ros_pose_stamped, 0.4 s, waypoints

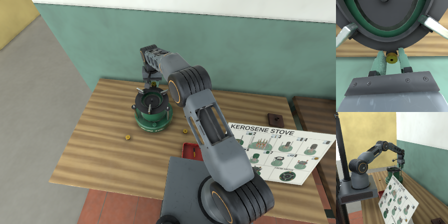R 558 346 190, 0 -1 -100, -19 98 -1, 32. Base. Head 9 58. Camera 7 177 820, 52 8 -85, 16 -99 0
pose: {position: {x: 0.5578, y: 0.3458, z: 0.1901}, orientation: {x: 0.095, y: -0.995, z: 0.005, w: 0.003}}
gripper: {position: 0.0320}
base: {forward: 0.0000, left: 0.0000, turn_left: 0.000}
head: {pan: 0.160, tilt: 1.019}

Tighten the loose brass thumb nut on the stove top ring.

pose: {position: {x: 0.5579, y: 0.3458, z: 0.1894}, orientation: {x: 0.106, y: -0.994, z: 0.005, w: 0.002}}
gripper: {position: 0.0000}
